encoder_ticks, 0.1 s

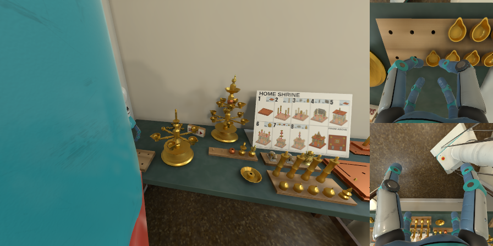R joints 64 47 -70 137 75 -94 6, 275 -151 251, 0 0 -100, -8 100 0, 126, tips 0 -73 123, 72 0 123, 0 72 123, -72 0 123. L joints -17 102 -50 105 86 -22 13, 130 607 78, 0 0 -100, -100 -8 0, 42, tips 0 27 123, 28 0 123, 0 -28 123, -27 0 123. Torso joints 559. Base. Head 60 28. Camera 121 79 421, 44 76 -47, 87 -50 0
2773,2581,1254,3606,2899,980,2111,126,0,-73,123,72,0,123,0,72,123,-72,0,123,1852,3210,1480,3243,3026,1792,2193,42,0,27,123,28,0,123,0,-28,123,-27,0,123,559,0,0,2048,2731,2369

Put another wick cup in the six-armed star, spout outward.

2773,2581,1254,3606,2899,980,2111,126,0,-73,123,72,0,123,0,72,123,-72,0,123,1844,3200,1474,3241,2997,1802,2210,42,0,27,123,28,0,123,0,-28,123,-27,0,123,559,0,0,2048,2731,2369
